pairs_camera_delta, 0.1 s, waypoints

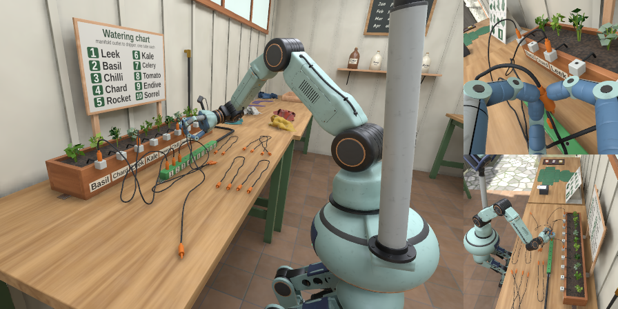R -192 -96 976, -79 37 -49, -33 41 85, 7, tips 0 -10 130, 11 9 132, -10 -1 131. Base. Camera 418, 6 -94 -35

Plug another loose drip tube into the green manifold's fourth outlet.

position x=-6 y=+32 z=+33 rotation rx=-9.9 ry=+3.8 rz=+1.0 grip=-7 thumb thumb_x=+0 thumb_y=+5 thumb_z=-3 index index_x=-13 index_y=-10 index_z=-9 middle middle_x=+11 middle_y=+0 middle_z=-7 | base forward=+0 left=+0 turn_left=+0.0
